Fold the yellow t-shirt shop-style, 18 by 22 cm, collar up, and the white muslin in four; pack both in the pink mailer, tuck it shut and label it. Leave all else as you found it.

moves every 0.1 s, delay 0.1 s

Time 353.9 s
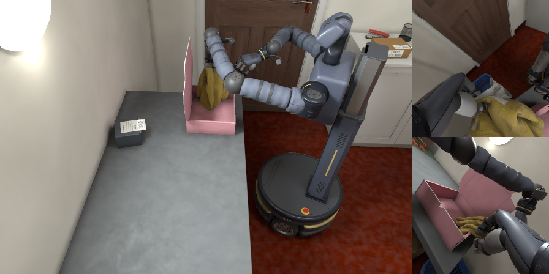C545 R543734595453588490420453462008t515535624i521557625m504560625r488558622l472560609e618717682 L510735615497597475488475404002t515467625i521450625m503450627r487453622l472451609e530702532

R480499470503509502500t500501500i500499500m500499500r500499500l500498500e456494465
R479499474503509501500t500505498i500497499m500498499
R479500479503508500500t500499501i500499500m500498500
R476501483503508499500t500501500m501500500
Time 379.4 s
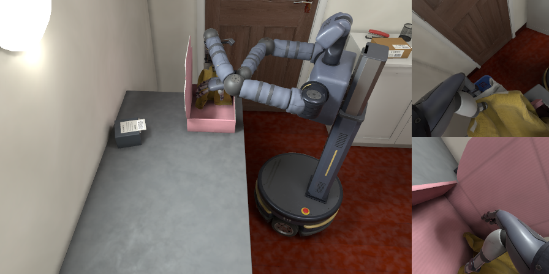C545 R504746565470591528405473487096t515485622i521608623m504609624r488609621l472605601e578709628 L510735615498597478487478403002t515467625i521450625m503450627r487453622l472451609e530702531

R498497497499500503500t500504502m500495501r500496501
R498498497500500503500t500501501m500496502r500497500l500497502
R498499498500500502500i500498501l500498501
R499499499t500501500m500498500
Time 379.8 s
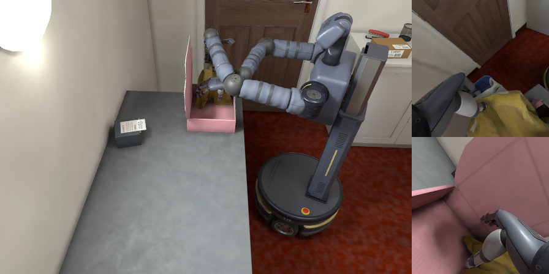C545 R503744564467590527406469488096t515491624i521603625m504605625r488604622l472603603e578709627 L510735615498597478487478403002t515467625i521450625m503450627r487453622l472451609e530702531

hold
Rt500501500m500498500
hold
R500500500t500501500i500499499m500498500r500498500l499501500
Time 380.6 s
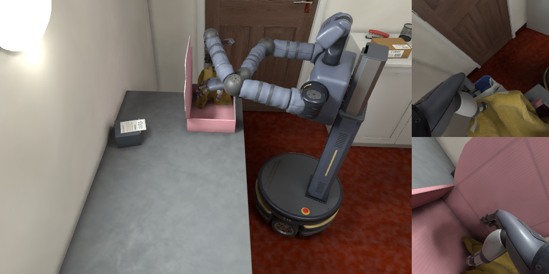C545 R502745565466590527406469488089t515496624i520599626m504600625r488600622l472599605e578710627 L510735615498597478487478403002t515467625i521450625m503450627r487453622l472451609e530702531

R498505507500500499500l500499501
R498506507t500504500i500499498m500495500r500495500
R498506506500500499500i500507498m500499500r500497500l500498501
R498506506500500498500t500509501i500502499m500498500r500497500l500497501
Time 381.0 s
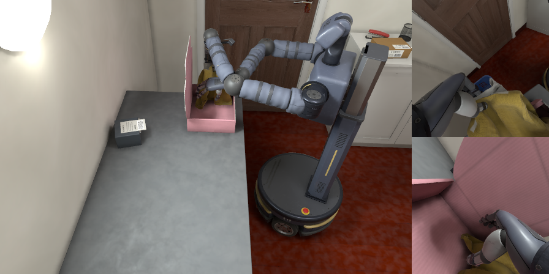C545 R501748568467591527405470488081t515499624i521595627m504595625r488595622l472598606e578711629 L510735615498597478487478403002t515467625i521450625m503450627r487453622l472451609e530702531

R497506506t500503500i500498499m500496500r500497500l500497501
R497506507501500498500t500504500i500491500m500495500r500495500l500496502
R498506507501500498500t500499500m500499501r500498500l500498501
R498507506500500498500t500505500i500501500m500498500r500497500l500496502
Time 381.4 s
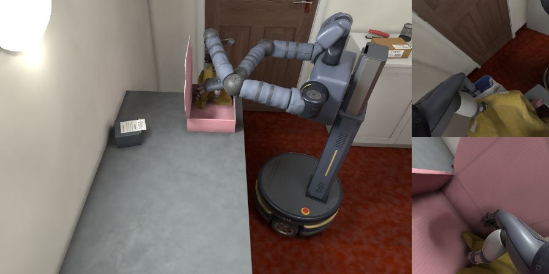C545 R500750570470591528405473487073t515504625i521593626m504591625r488591622l472594608e579712631 L510735615498597478487478403002t515467625i521450625m503450627r487453622l472451609e530702531

R498507506500500498500t500502500i500498500m500496500r500497500l500498501
R498507507500500498500t500503500i500492500r500495500l500495501
R498507507500500497500t500503500i500490500m500495500r500495500
R498507506500500497500i500491500m500495500r500495500l500495500
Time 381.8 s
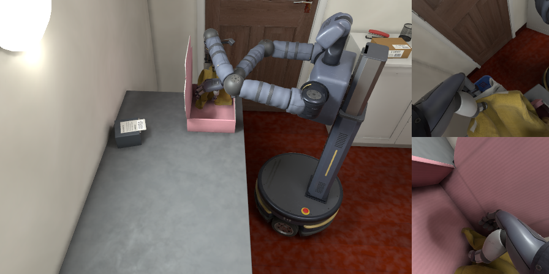C545 R499754573473592528404476487065t515507625i521587626m504587625r488587622l472588609e579714632 L510735615498597478487478403002t515467625i521450625m503450627r487453622l472451609e530702531

R497507505501500497500t500503500i500496500m500495500r500495500l500496500
R497507506501500496500t500503500i500496500m500495500r500495500l500496500
R498507505500500496500t500503500i500496500m500495500r500495500l500496500e500498500
R499508504500500496500t500504500i500496500m500495500l500496500
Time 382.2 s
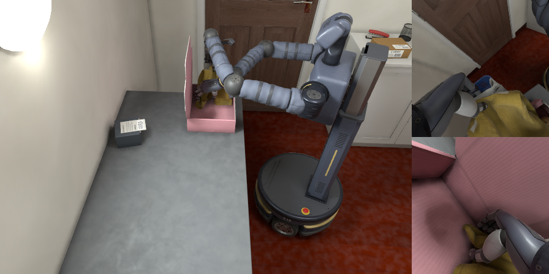C545 R498757576479593528403482487055t515510625i521580626m504581625r488581622l473582609e579715632 L510735615498597478487478403002t515467625i521450625m503450627r487453622l472451609e530702531

R499508504501500497500t500504500
R500509502501500497500t500504500i500498500m500498500r500498500
R500510502500500497500t500501500r500497500l500498500
R500510501500500497500t500506499i500495499m500497499r500492500l500493500
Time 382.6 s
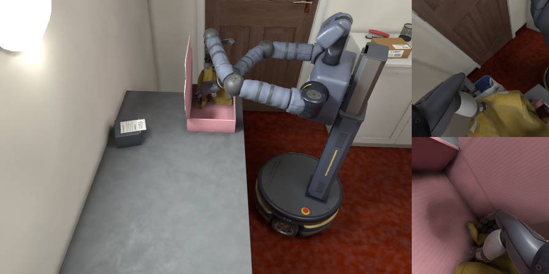C545 R498761577483594529402487487047t515515625i521577626m504577625r488577622l473579609e579715631 L510735615498597478487478403002t515467625i521450625m503450627r487453622l472451609e530702531

R500506501t500502500i500500499m500499500r499500500l500500499
Ri500501500l500502500
Rr500504500
Rm500501500
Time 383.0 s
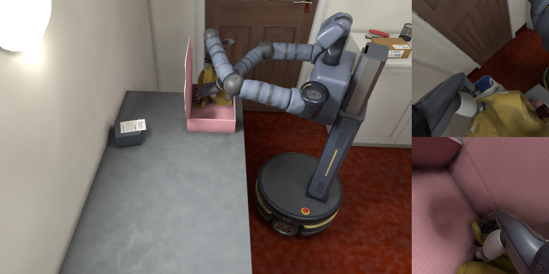C545 R498763577485594529401489487044t515517625i521576625m504576625r487576622l472578609e579716631 L510735615498597478487478403002t515467625i521450625m503450627r487453622l472451609e530702531

hold
R499500500500500497500
R499500500501500493500
R499500500501500492500
R499501499501500492500t500501500m500499500
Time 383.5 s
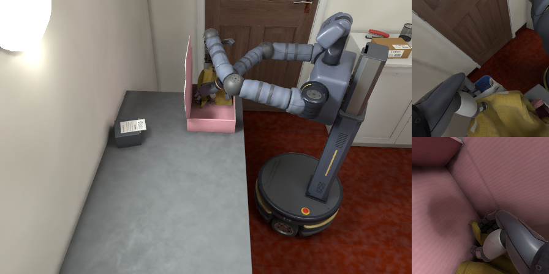C545 R498763578490595530401494487045t515517625i521576626m504577625r488577622l472579609e579716629 L510735615498597478487478403002t515467625i521450625m503450627r487453622l472451609e530702531

R499501500501500493500
R499500499501500494500t500501500i500499500r500499500l500499500
R500501500501500496500
Rt500503500i500497500m500498500r500498500l500498500
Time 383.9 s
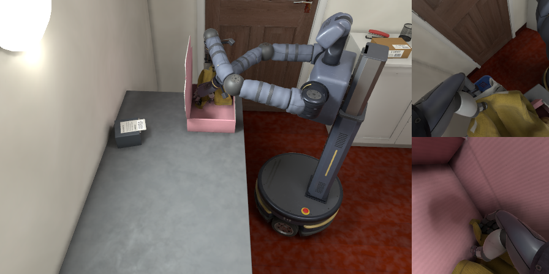C545 R498763578500595531401504487043t515518625i521576626m504576625r488577622l472579609e578715624 L510735615498597478487478403002t515467625i521450625m503450627r487453622l472451609e530702531

Rt500504500m500499500r500494500l500494500
Rt500502500i500498500m500499500r500498500l500499500
R501502501t500502500r500495500l500495500
Rt500507499i500496500m500498500
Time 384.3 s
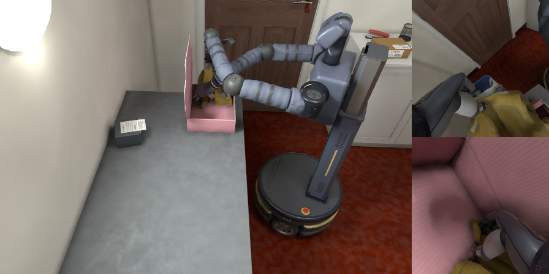C545 R498763577501595532401506487039t515521625i521575626m504574625r488572622l472574609e577715624 L510735615498597478487478403002t515467625i521450625m503450627r487453622l472451609e530702531

R502502501t500505500i500495500m500495500r500495500l500496500
R502502501500500501500t500505500i501492500m500493500r500495500l500495500
Rt500503500m500495500r500495500l500495500
R502502500t500504500i500494500m500495500r500495500l500495500
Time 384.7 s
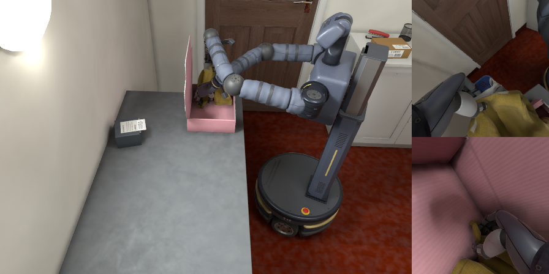C545 R498763578501595532401505487029t515526624i521571626m504570625r488567622l472570609e578715625 L510735615498597478487478403002t515467625i521450625m503450627r487453622l472451609e530702531

R502502500499500500500t500504500i500494500m500495500l500496500
R502502501499500501500t500504500i500494500m500495500r500495500l500495500
R502501501500500501500t499504500i500494500m500495500
R502501501500500501500t500501500i500498500m500499500r500495500l500496500
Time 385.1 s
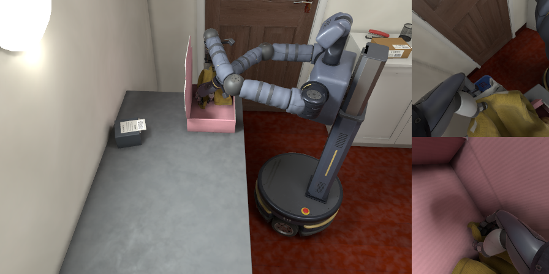C545 R499763578499595531401504487018t516530624i521564626m504563625r488562622l472564609e578715626 L510735615498597478487478403002t515467625i521450625m503450627r487453622l472451609e530702531

R501501501500500502500t500508497i500495498m500498499r500496500l500496500
R501501500500500502500t501515495i500491497m500496498r500496500l500496500
R501501500500500502500t501517495i500491497
R501500500500500502500t501511496m500497499
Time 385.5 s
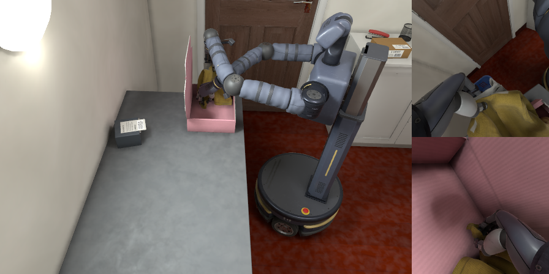C545 R499764578497595531401501487005t515539622i521557624m504560624r488557622l472559610e578716627 L510735615498597478487478403002t515467625i521450625m503450627r487453622l472451609e530702531

Rt501508497
Rt501508497i499494498m500497500r500499500l500499500
hold
Rt501509497
R502499500500500501500i500493498m500497499r500499500l500499500
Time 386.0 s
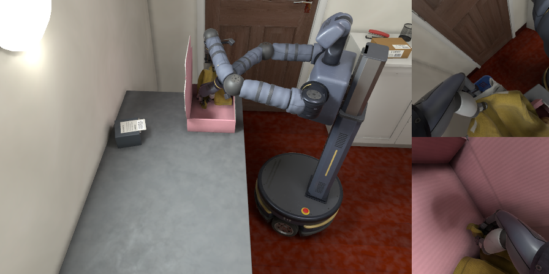C545 R499764578495595531401499487001t515541622i520557624m504558625r488555622l472557609e578716628 L510735615498597478487478403002t515467625i521450625m503450627r487453622l472451609e530702531

R503497500499500502500
R503496500499500503500t501510497r500498500l500499500
R503495499500500503500i500492498m500497499l500499500
R504496498500500503500
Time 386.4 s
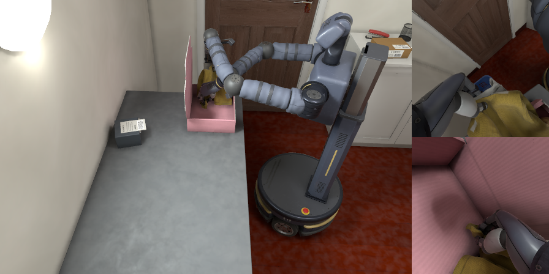C545 R500763578492595530401496487001t515542622i521557625m504558625r488554622l472556610e579716630 L510735615498597478487478403002t515467625i521450625m503450627r487453622l472451609e530702531

R504497498500500503500t501511496m500496499l500498500
R504498499500500502500i499491497m500495499r500498500e501496504
R504498499499500502500
R504499499499500503500t501512495
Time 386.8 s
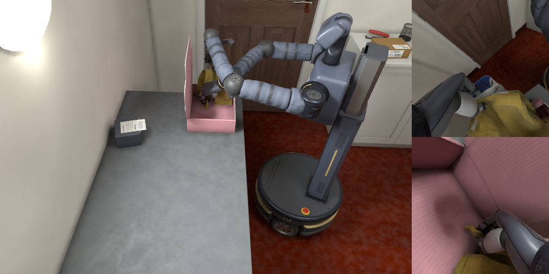C545 R502761577489595530401492487000t516541623i521556625m504557625r488553622l472554610e579715632 L510735615498597478487478403002t515467625i521450625m503450627r487453622l472451609e530702531

R504499499500500503500t501513495i499491497l501499500
hold
R501500500
Ri499490496m500495498r500499499
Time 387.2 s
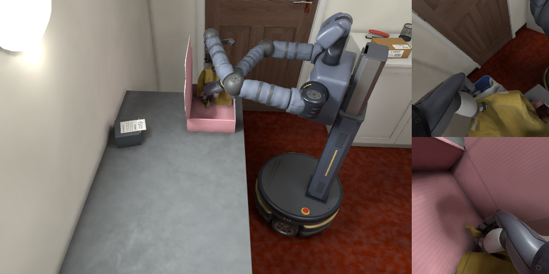C545 R503761577486594529401489487000t516541623i521556626m504557625r488552622l473553610e580715633 L510735615498597478487478403002t515467625i521450625m503450627r487453622l472451609e530702531

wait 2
R500499500m501496498
R500496499500500502500
R500493498500500503500
R500492498499500504500
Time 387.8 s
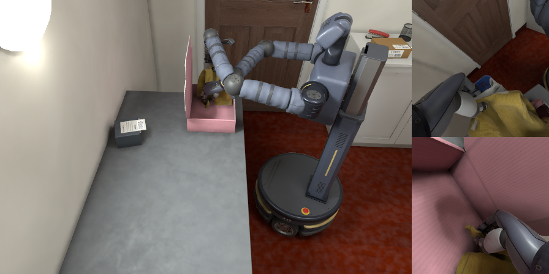C545 R503760577484594530402487487000t515541623i521556625m504556625r488551621l473553610e580715633 L510735615498597478487478403002t515467625i521450625m503450627r487453622l472451609e530702531

R500491498499500504500
R499490498500500504500
R499490498500500505500
R499491498499500505500
